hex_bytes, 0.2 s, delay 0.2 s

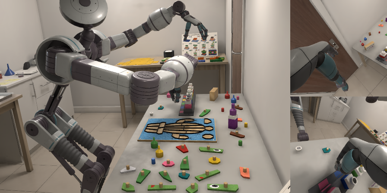R 137 494 1546, 1 100 0, -44 0 90, 3, tips 21 41 153, 24 75 155, 9 54 84. L 340 202 2026, 0 100 0, -88 0 48, 119, tips 22 14 152, 30 -130 154, 6 -130 154. Base. Camera 557, -2 29 96, 100 8 0

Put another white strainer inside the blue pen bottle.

6D679F6968097E9AE1FFF80080080080080080080080F7F5800800800800800800000800800800800800800800800800800800800
